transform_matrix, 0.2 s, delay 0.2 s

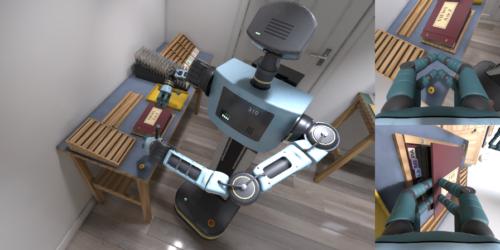R 39 -499 869, 75 32 -59, 54 24 81, 2, tips 19 -10 132, 19 8 130, -19 7 130, -19 -11 132. L 291 -294 940, -36 -66 -66, -75 63 -23, 0, tips 19 6 130, 19 -7 130, -19 -6 130, -19 7 130. Base. Camera 638 140 1667, -56 -39 -73, -66 74 11
right matrix: -0.395 0.537 0.746 0.039 0.919 0.236 0.316 -0.499 -0.006 0.810 -0.587 0.869; gripper: 0.002; thumb: 0.019 -0.010 0.132; index: 0.019 0.008 0.130; middle: -0.019 0.007 0.130; ring: -0.019 -0.011 0.132
left matrix: -0.561 -0.747 -0.357 0.291 -0.409 0.625 -0.664 -0.294 0.719 -0.227 -0.657 0.940; gripper: 0.000; thumb: 0.019 0.006 0.130; index: 0.019 -0.007 0.130; middle: -0.019 -0.006 0.130; ring: -0.019 0.007 0.130
base: 0.000 0.000 0.000

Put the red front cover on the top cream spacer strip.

right matrix: -0.394 0.551 0.736 0.040 0.919 0.238 0.315 -0.499 -0.002 0.800 -0.600 0.867; gripper: 0.000; thumb: 0.019 -0.006 0.130; index: 0.019 0.006 0.130; middle: -0.019 0.004 0.129; ring: -0.019 -0.005 0.130
left matrix: -0.561 -0.747 -0.357 0.292 -0.409 0.625 -0.664 -0.294 0.720 -0.226 -0.656 0.939; thumb: 0.019 0.004 0.130; index: 0.019 -0.004 0.129; middle: -0.019 -0.002 0.129; ring: -0.019 0.003 0.129
base: 0.000 0.000 0.001
